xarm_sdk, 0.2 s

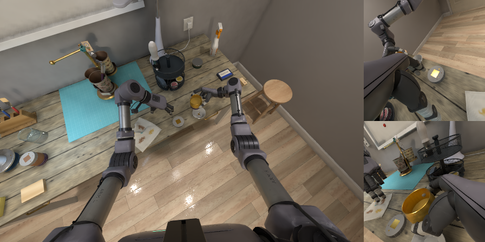R 589 -125 99, -45 71 -54, 85 53 1, 65, tips 15 8 124, 24 88 125, 5 89 125, -12 42 56, -28 40 51. L 524 86 121, 0 0 -100, 9 100 0, 96, tips 15 9 124, 26 -102 125, 5 -102 125, -11 -40 67, -27 -38 60. Base. Camera 216 -5 754, 36 -3 -93, -8 -100 0
right.set_servo_cartesian([589.2, -124.9, 98.8, 179.4, -57.2, 122.7])
right.set_gripper_position(580)
right.move_thumb(15.4, 7.6, 124.5)
right.move_index(24.2, 87.5, 125.3)
right.move_middle(5.0, 88.8, 125.1)
right.move_ring(-11.7, 42.5, 55.6)
right.move_little(-27.8, 40.2, 50.9)
left.set_servo_cartesian([523.5, 86.5, 120.5, 179.9, 0.0, 175.1])
left.set_gripper_position(848)
left.move_thumb(15.1, 8.6, 124.1)
left.move_index(25.6, -102.3, 125.2)
left.move_middle(5.0, -102.0, 125.3)
left.move_ring(-11.3, -39.9, 66.5)
left.move_little(-27.1, -37.8, 59.6)
base.move(0.0, 0.0, 0.0)

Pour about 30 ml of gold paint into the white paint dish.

right.set_servo_cartesian([586.7, -176.7, 101.1, 180.1, -54.3, 125.1])
right.set_gripper_position(451)
right.move_thumb(19.6, 46.6, 116.4)
right.move_index(22.2, 67.6, 123.5)
right.move_middle(5.0, 68.8, 121.2)
right.move_ring(-11.6, 42.6, 55.4)
right.move_little(-27.4, 39.6, 51.3)
left.set_servo_cartesian([514.9, 54.1, 95.5, 179.9, 0.0, 171.6])
left.move_thumb(15.2, 8.8, 124.4)
left.move_index(25.7, -102.4, 125.1)
left.move_middle(5.0, -101.5, 125.8)
left.move_ring(-11.3, -39.6, 66.5)
left.move_little(-26.9, -38.1, 58.8)
base.move(0.1, 0.1, 0.0)
